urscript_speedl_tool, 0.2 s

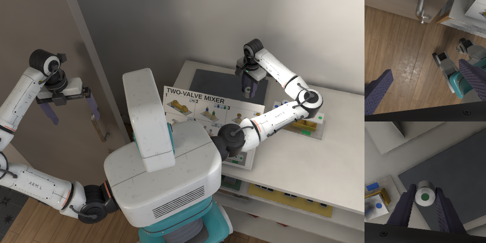R 203 1189 993, 0 100 0, -61 0 79, 37. L -426 893 671, 0 100 0, 100 0 9, 128. Base. Camera 1337, -6 81 58, 100 8 0

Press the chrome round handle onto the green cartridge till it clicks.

speedl(in_tool([-0.147, -0.229, -0.021, 0.00, 0.00, 0.00]), a=5) # right
rq_move(254) # right
speedl(in_tool([0.000, 0.000, 0.000, 0.00, 0.00, 0.00]), a=5) # left
rq_move(0) # left
set_base([0.000, 0.000, 0.00])
